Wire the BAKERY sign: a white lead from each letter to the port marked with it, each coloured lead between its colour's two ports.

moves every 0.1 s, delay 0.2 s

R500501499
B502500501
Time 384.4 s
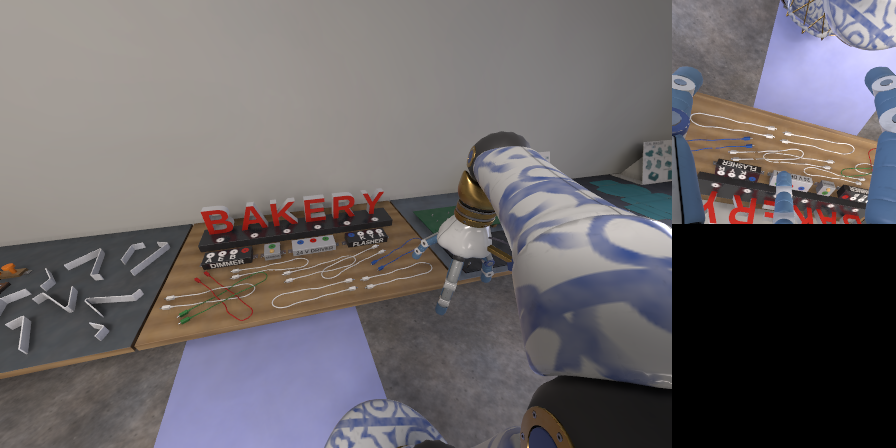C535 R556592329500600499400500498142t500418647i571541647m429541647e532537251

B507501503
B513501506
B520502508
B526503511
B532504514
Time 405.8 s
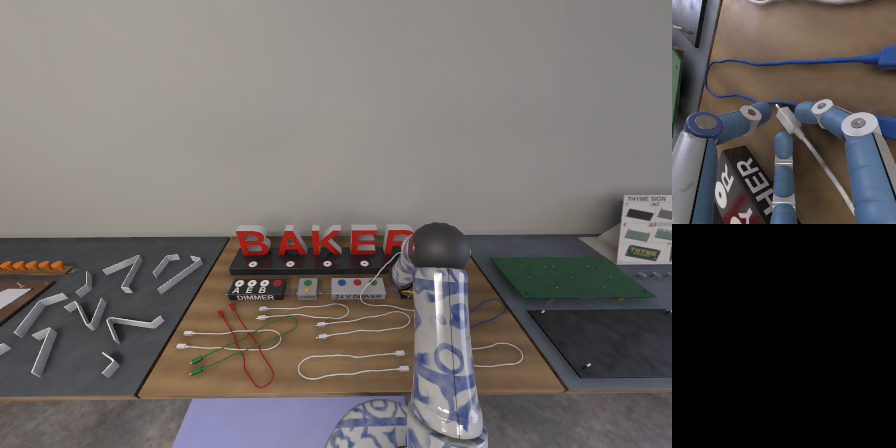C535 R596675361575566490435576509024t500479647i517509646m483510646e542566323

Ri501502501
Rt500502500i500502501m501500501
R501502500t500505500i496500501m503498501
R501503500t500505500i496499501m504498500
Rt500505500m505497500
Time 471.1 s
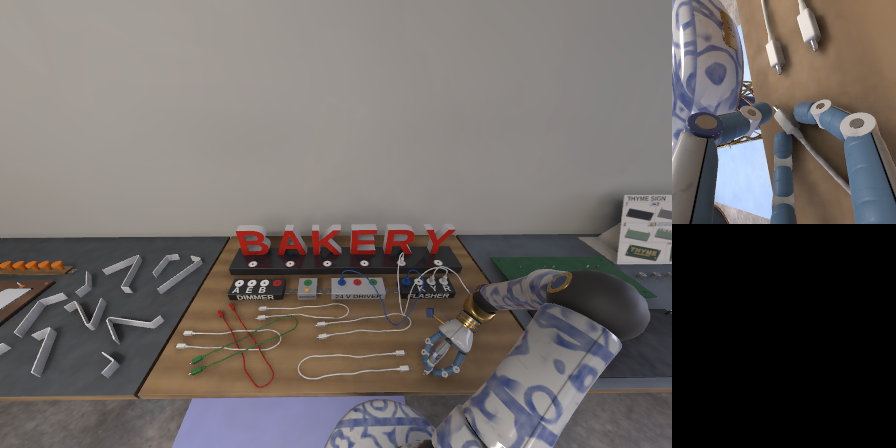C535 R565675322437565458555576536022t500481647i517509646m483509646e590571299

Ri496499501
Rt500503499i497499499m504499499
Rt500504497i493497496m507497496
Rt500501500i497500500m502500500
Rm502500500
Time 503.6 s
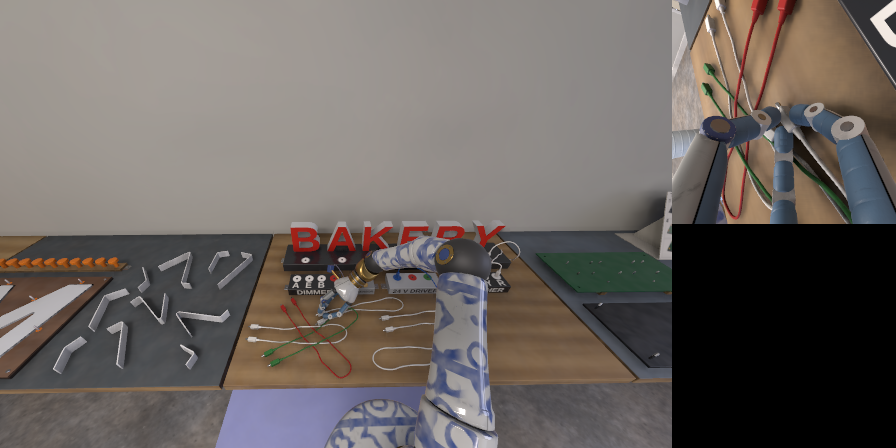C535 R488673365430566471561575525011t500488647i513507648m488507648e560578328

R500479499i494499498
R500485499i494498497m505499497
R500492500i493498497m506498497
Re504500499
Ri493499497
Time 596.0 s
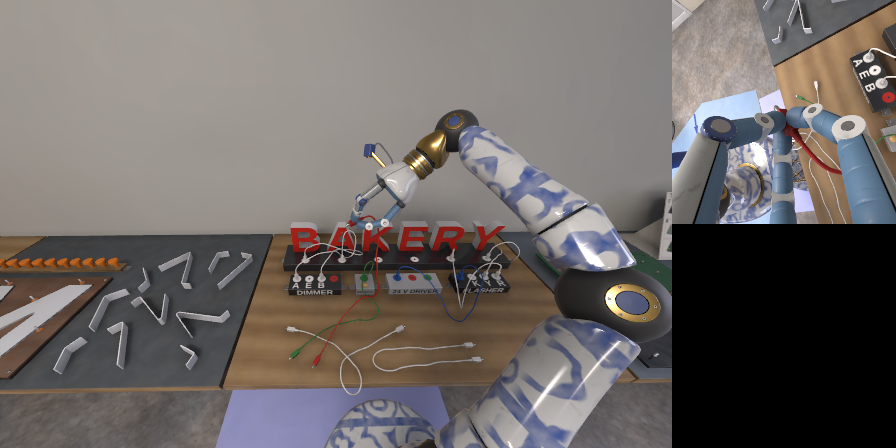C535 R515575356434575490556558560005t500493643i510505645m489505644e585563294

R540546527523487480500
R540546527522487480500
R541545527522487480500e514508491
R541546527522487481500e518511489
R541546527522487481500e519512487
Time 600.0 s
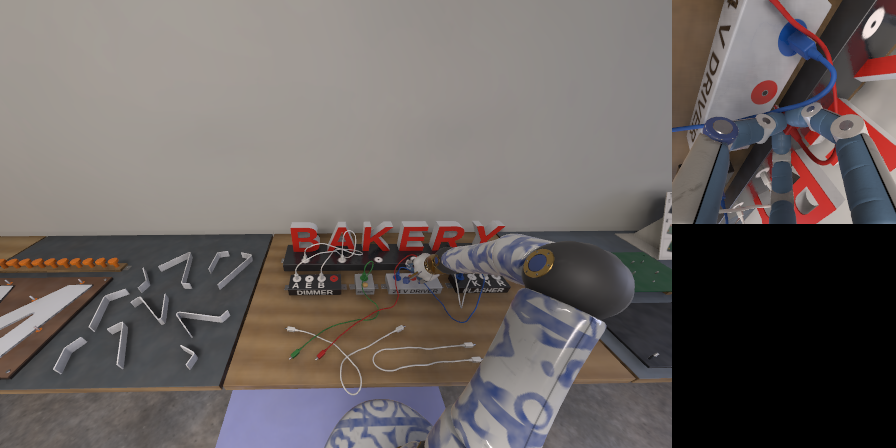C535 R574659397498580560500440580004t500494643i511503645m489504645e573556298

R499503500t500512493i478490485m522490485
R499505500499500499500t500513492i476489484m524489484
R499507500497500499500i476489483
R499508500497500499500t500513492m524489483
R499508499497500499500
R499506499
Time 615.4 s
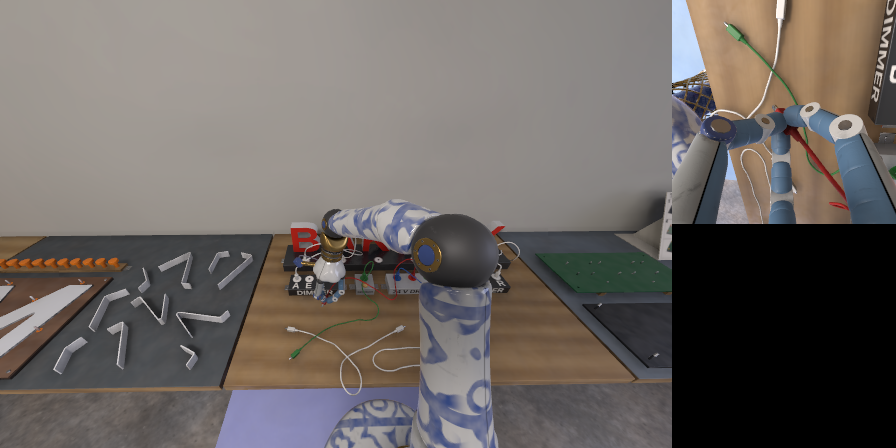C535 R491644358490599487554516582003t500494642i510502645m488503645e534549302

R505500546532489485500
R506512549532489486500i479494487m521494488
R506524547529490489500e481509510
R504535535520493493500e482514518
R503540522510496497500
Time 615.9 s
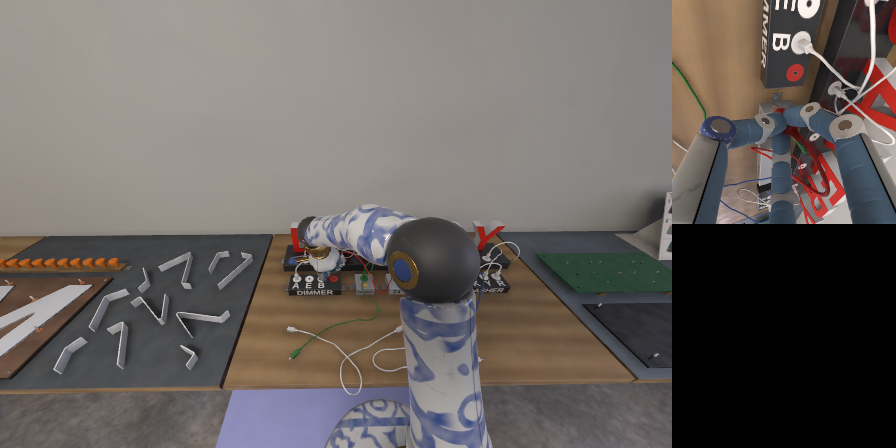C535 R494641384516589542533455583003t500494642i510502645m488504645e524547298

R503536513t500505497
R503528507
R502519504
R502511502
R501506501m521495487
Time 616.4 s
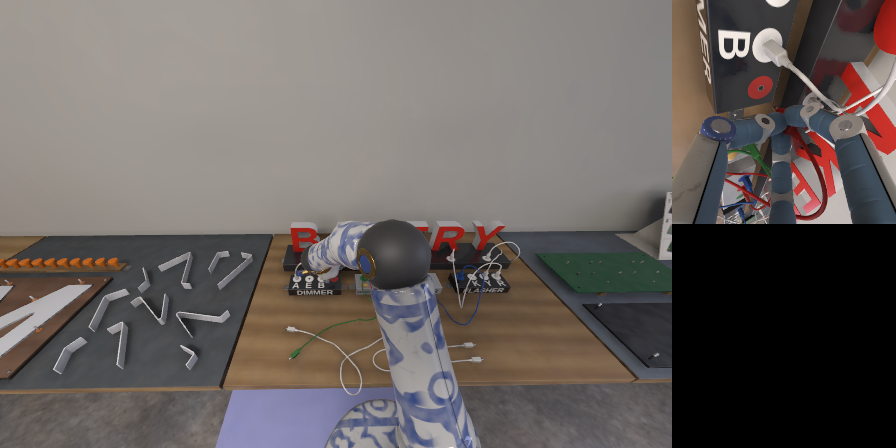C535 R496657396518579559525439575003t500494642i510503645m488504645e517554307

hold
hold
Ri478494487
Rt500507496i476493484m524493485
R500504499t500508495i474492483m525493484
R500508499499500499500t500509495i474492482m526492483
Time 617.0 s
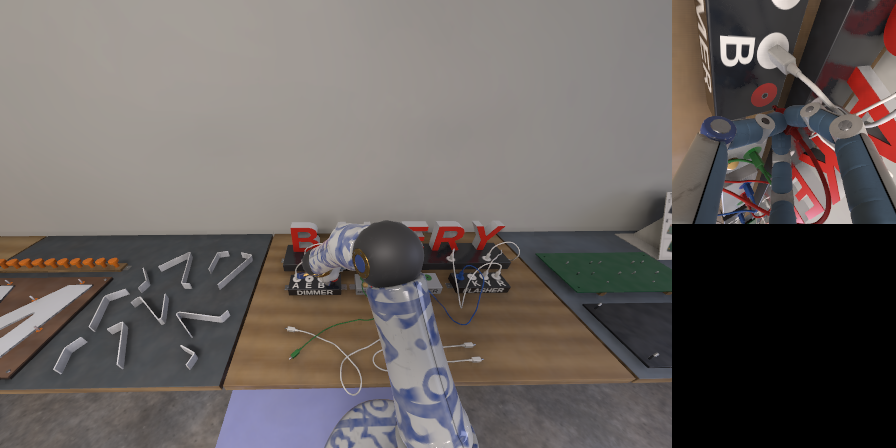C535 R496660396518579559525439575003t500494642i510503645m488504645e516555308

R500509499498500499500
R500509500
hold
Rt500510494i476489483m524489484
hold
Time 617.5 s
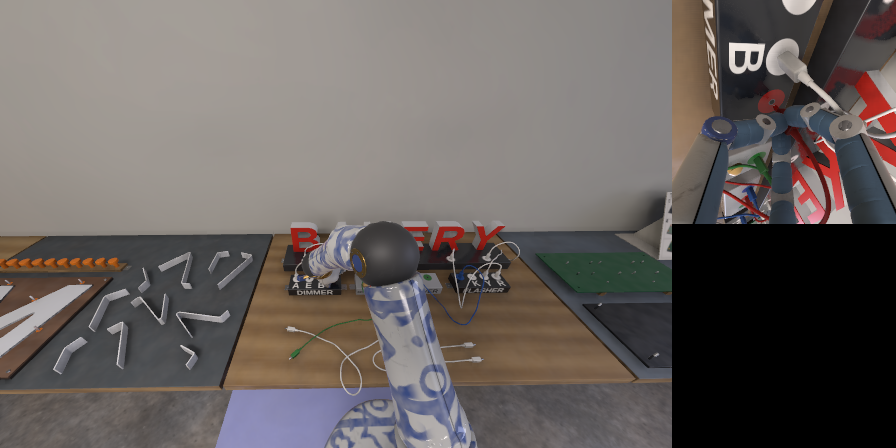C535 R496663396519580557524440576002t500495642i510503645m489504645e516557310

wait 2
Ri475490483
R500502500
R500503500
R500504500
R500505499
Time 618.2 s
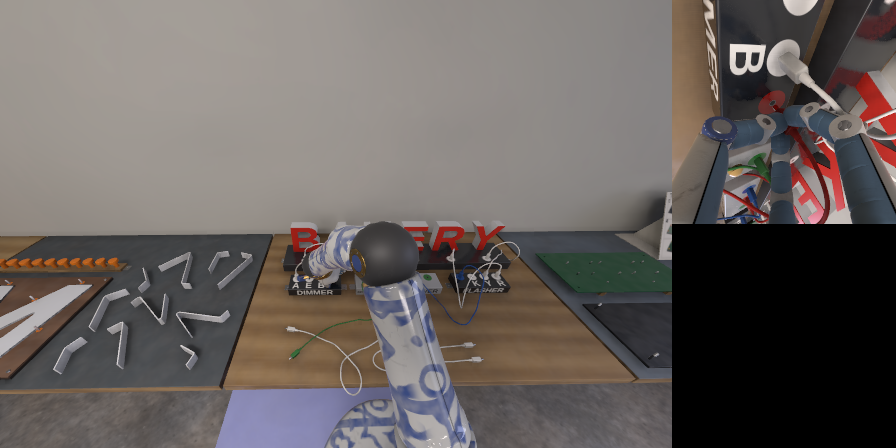C535 R496663396519580557524440576002t500495642i510502645m488503645e516557310

R500506499
R500507500
R500508500
R500509500
R500510500
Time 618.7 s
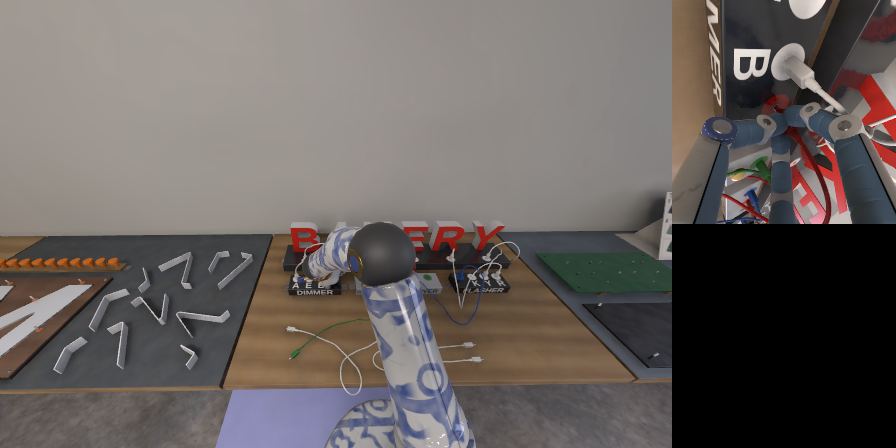C535 R496665396518580558524440576002t500496641i510502645m488503645e514558311

R501511501
R501512501
R501513501
R501512502
R500502501500500500500
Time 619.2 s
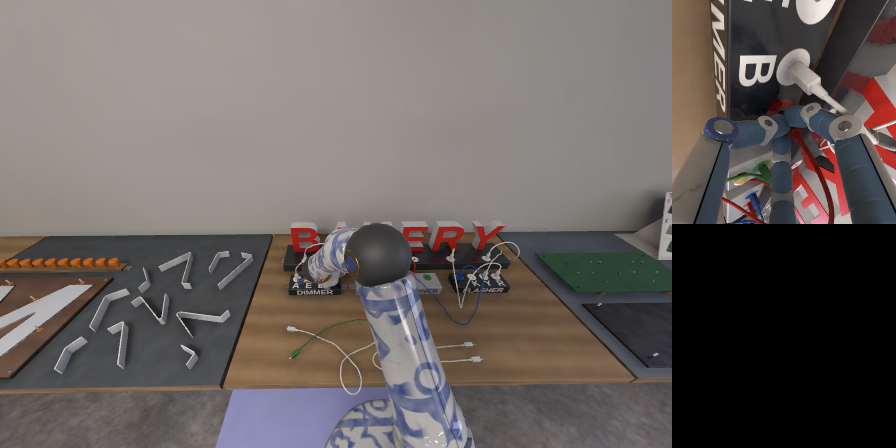C535 R496667396518579558524439576001t500498640i510503645m489504645e514558312

R501501502499500500500
hold
hold
hold
hold
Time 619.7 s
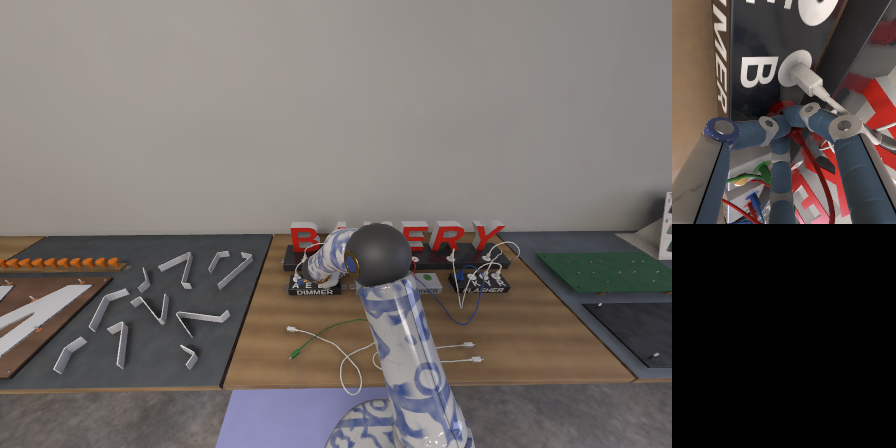C535 R496667396519580558524440576000t500498640i510502645m488503645e514558311

R501502502
Rt500503498i480492487m520492487
R501501502t500494503i492499496m509499496
R501499502499500500500t500485506i504506501m498505501
R502495503494500501500t500484506i506507502m496506502
R503491504488500503500t500486505i506508502m495507502
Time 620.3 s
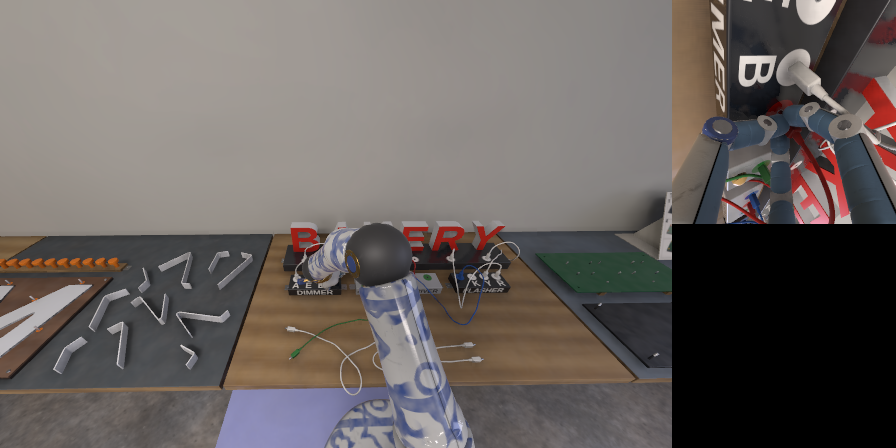C535 R496666396519580557524440576003t500496641i511502645m488503645e514558311

R503491505485500505500t500495502i505507502m496506502
R502493505485500505500i504505501m499502500
R501495505485500505500t500501500
R501496504485500505500i500500499
R502496504485500505500i498498500
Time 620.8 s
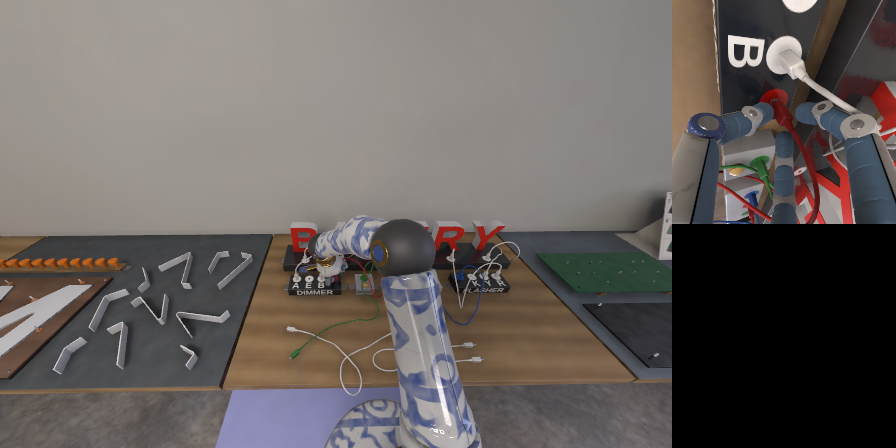C535 R497662398513591539527459587024t500481647i518511647m483510647e524559316

R502496504486500505500i498498500
R501498503491500504500
hold
R500501500499500500500
hold
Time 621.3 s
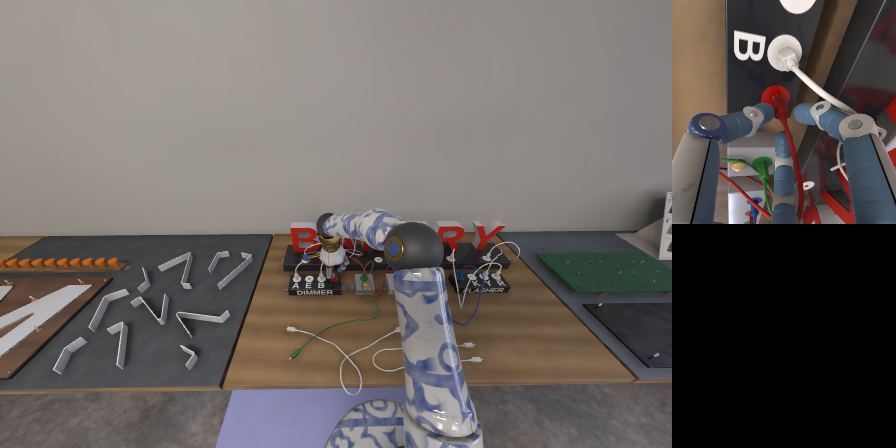C535 R497660399506598518529481594022t500481647i516510647m484510646e532566323

hold
hold
R500502500499500500500t500504500i497498500m502499500
R500503501498500501500t500506500i495497500m504497500
Rt500506500
Rt500506499i495497499m504497500
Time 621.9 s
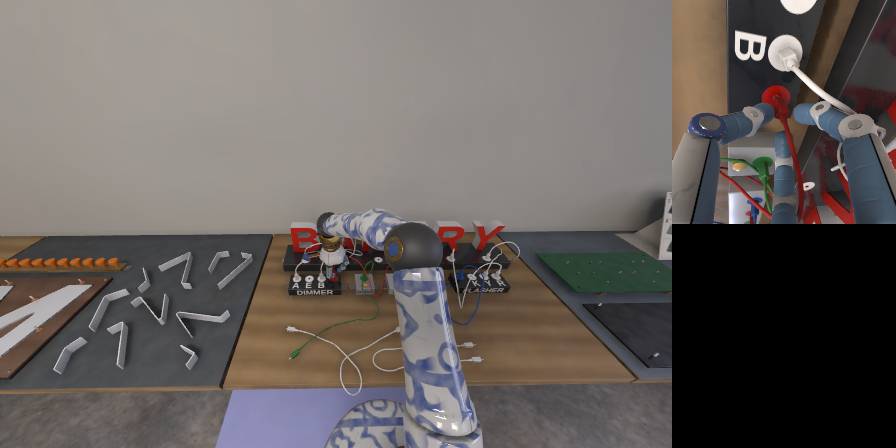C535 R497660399506598517529482594021t500482647i516509647m484510646e532567324

Rt500501499i495497499m504498500
Rm504498500
R500502500t500499500i496497500m504498500
R500502498i501500500m504497500
R499503497i499499499m501499499
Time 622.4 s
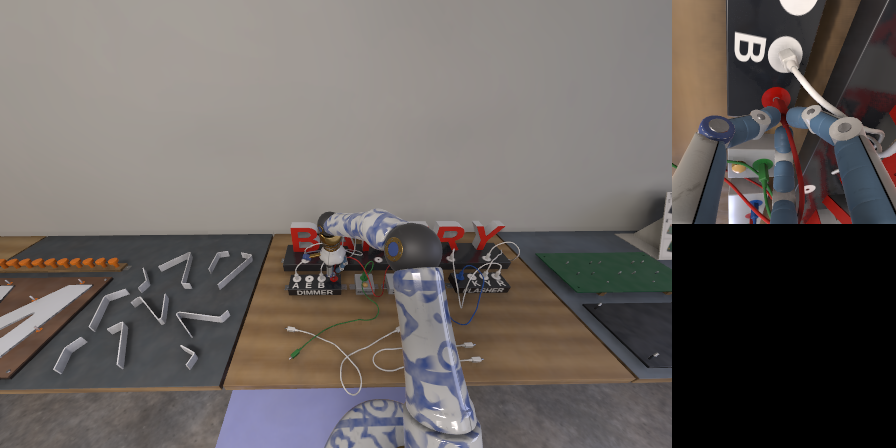C535 R497661399505599516530483594007t500487646i509505646m490506647e532568324

R499504497t500506497i492495495m508495495
R499505498499500500500t500511495i485491492m514492491
R500507499t500514492i482489488m518490488
R500510499t500512494
R500512499
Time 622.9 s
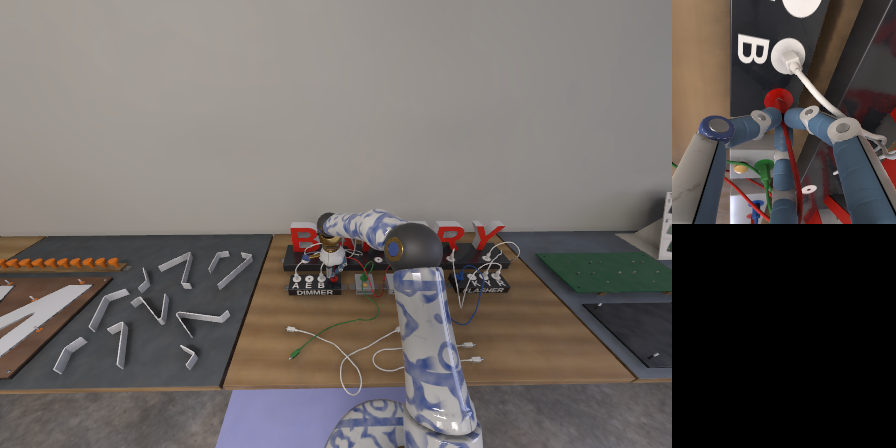C535 R497661398505599516530483594003t500490645i508504646m492504646e532567324

R500514499t500509496
R500515499i483490489
hold
hold
R500507499500500500500t500506496i485491490m515491490
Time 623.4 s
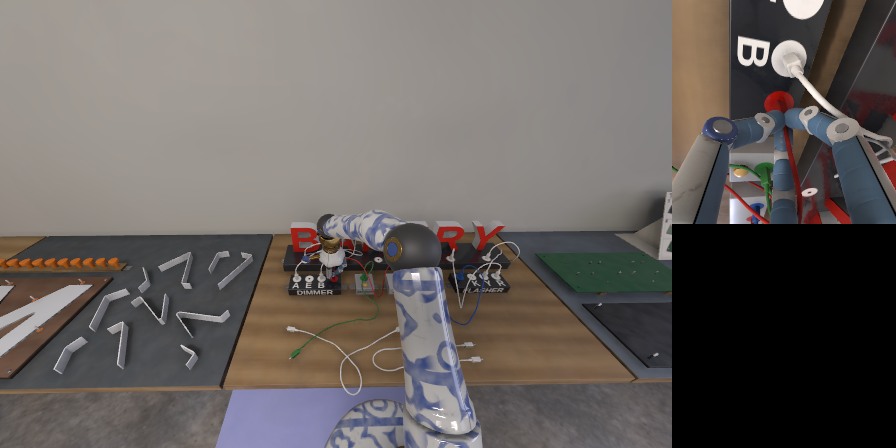C535 R497662399505599516530483594001t500493644i508504646m492505646e532568325

R500502500t500498499i495497495m506497495
R500501500500500500500t500490502i506503500m495503500
Rt500487503i510506501m491506501
R500500499t500487504i511507502m490507502
Rt500493501i507505501
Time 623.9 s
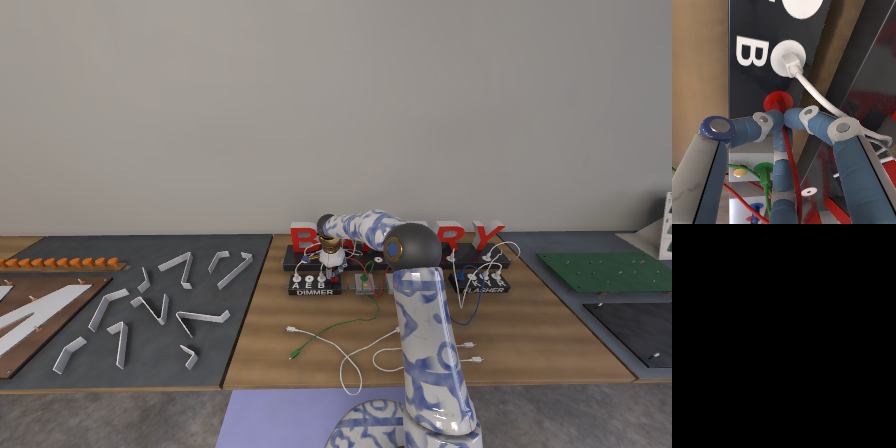C535 R497662398505598517530483594007t500488645i509505645m490505645e532567324

R500500500t500498500m497502500
Ri501500500
R500499500
R500497499
R500493499
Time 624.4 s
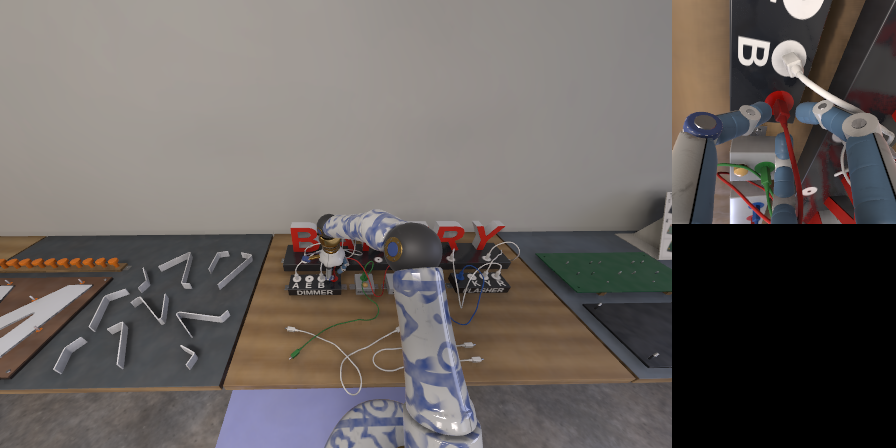C535 R497662398505598517530483594026t500479647i518510646m482511647e532567324

R500489498
R499482497
R499475495
R498467492497501501500e504490491
R496462487494503502500e505492492
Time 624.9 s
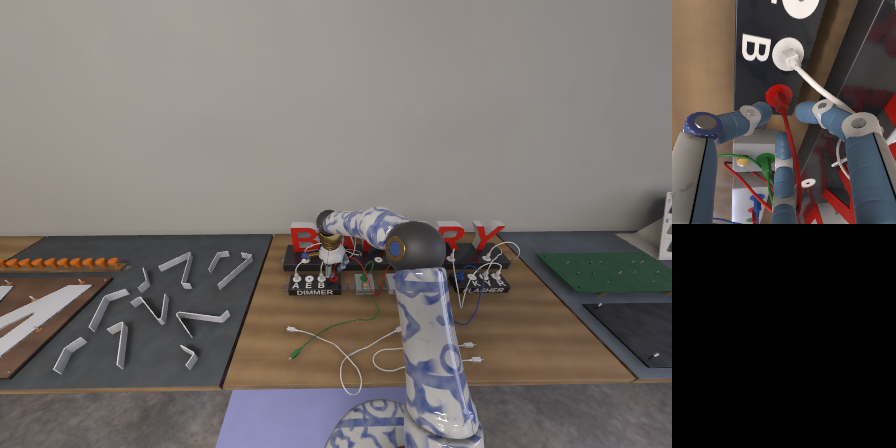C535 R497655397505598517530482594026t500479647i518510646m482511646e532563320

R493467473487507504500e504493493
R488475458480510507500
R486489448474513511500
R486502445472514514500
R486514445471515516500
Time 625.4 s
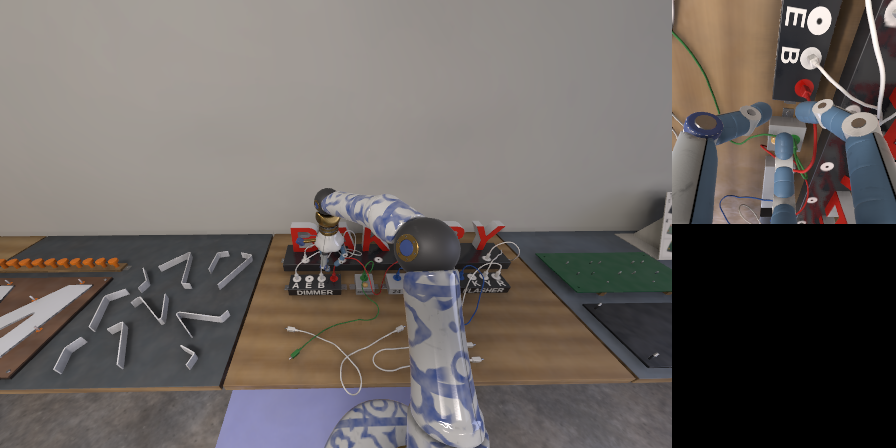C535 R493639385499600500538500592026t500479647i518510646m482511646e534560317

R486523447471515518500
R487533450473515519500e531514511
R488541455475514519500
R489545463480512516500
R490545473486509512500
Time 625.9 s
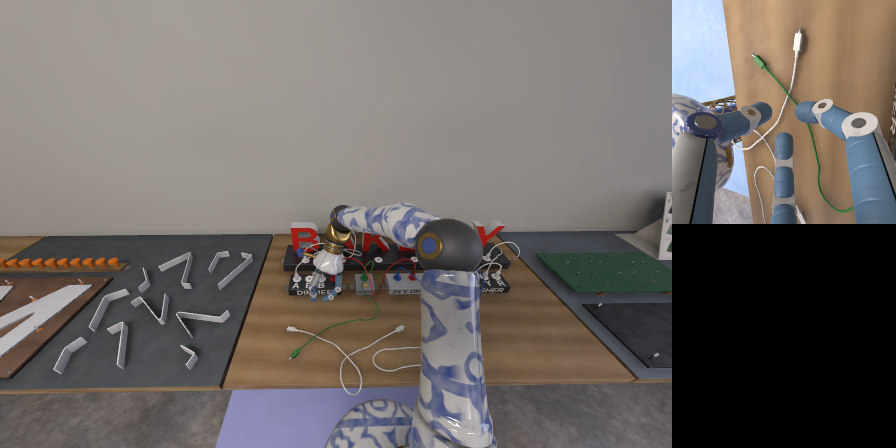C535 R484648354462581456551558563026t500479647i518510646m482511646e548564320

R492536483492505507500
R495523491497502503500
R498512496
hold
hold
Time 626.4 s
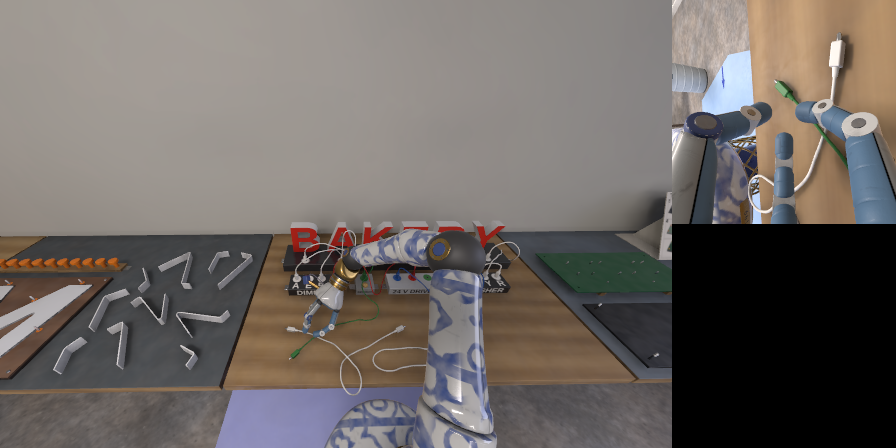C535 R479665343446566447547575546026t500479647i518510646m482511646e553574327

R500501500
R499501499
R496503496
R492506492
R486511486
R481515482
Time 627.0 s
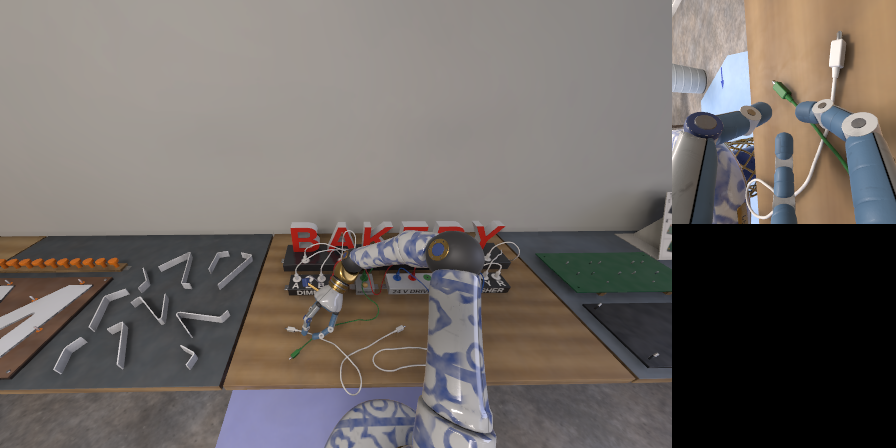C535 R478666342446566448547575546026t500479647i518510646m482511646e553574327

R482516483500499501500
R486515487
R492512492500500500500
R495510495
R497507497
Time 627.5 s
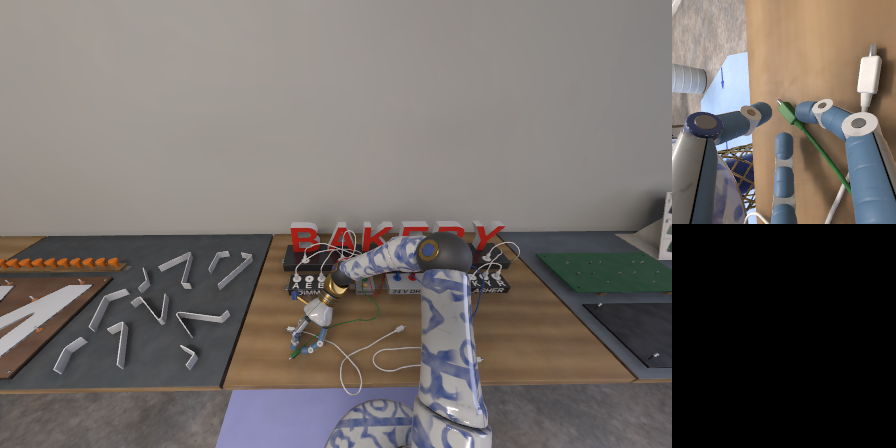C535 R470673334446565447546576546026t500479647i518510646m482511646e549577330

R499505499
hold
Ri499501500
hold
Ri499502501m500502501
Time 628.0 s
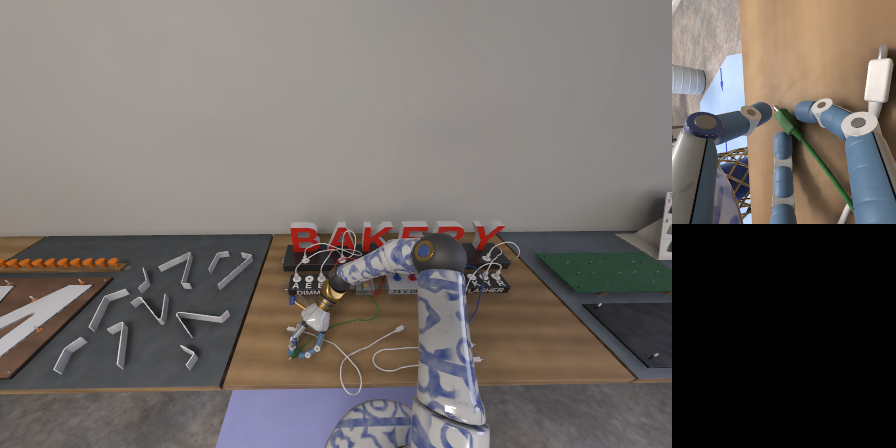C535 R469675333446566447547575546025t500479647i518509646m482509646e549578330

Rt500503500i497501501m502501501
R499502499t500505500i495499500m504499501
Rt500505500i495499500
R500503500t500505500i495498500m505499500
Rt500501499i498500499m502500499
R500502500t500504498i494498497m506498497
Rt500507497i491496495m510496495
R500500500i491496495
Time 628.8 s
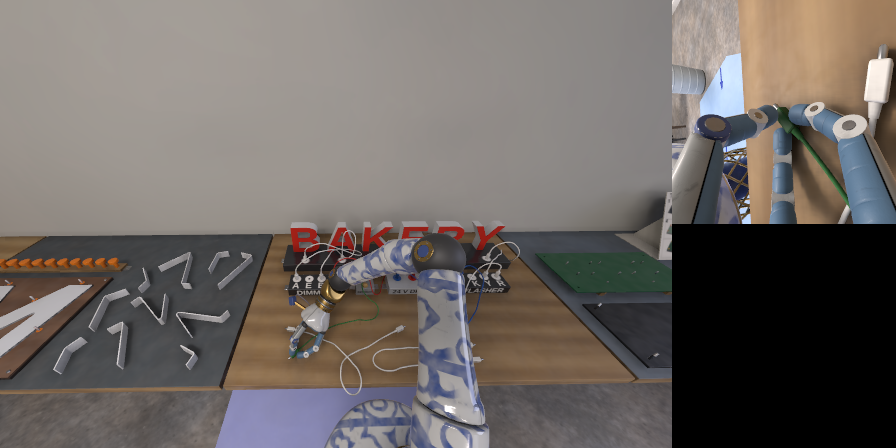C535 R469675333446566447547575546013t500485647i513506647m486506646e549578331

R500497500i491496496
R500492500e504496497
R500488499
R500482499
R500478500m509498496
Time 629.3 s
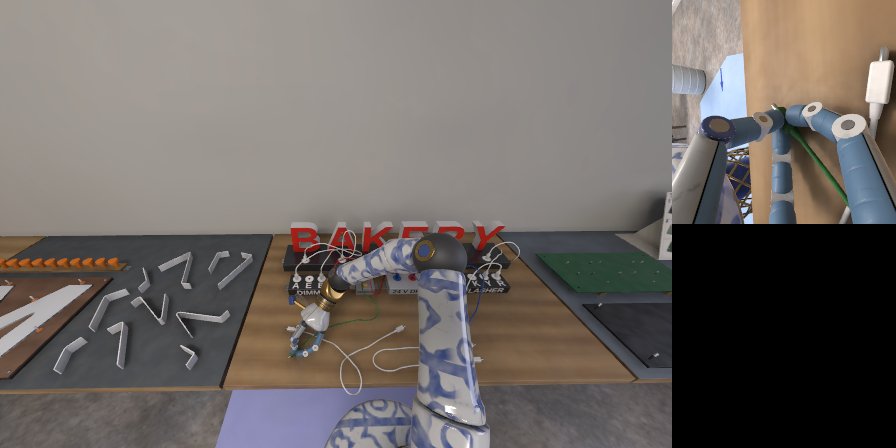C535 R469673333446566447547575546007t500491644i512504645m488504645e550576329

R500480500
R500485500i491498496
R500492500
hold
hold
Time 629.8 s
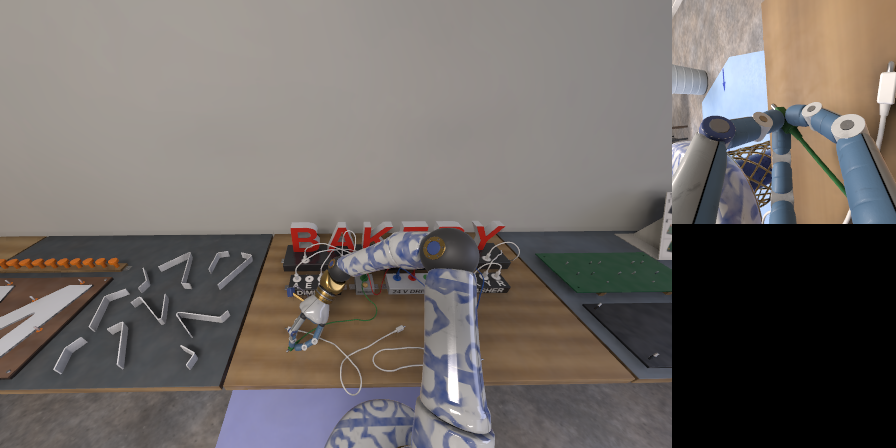C535 R469664333446566447547575546007t500491644i512504645m488504645e550571325

hold
R506496503501500499500t500505497i486495492m514495492
R514489508502500498500t500510494i480492488m520492488
R527481514505500495500
R539475520508500491500i480493488
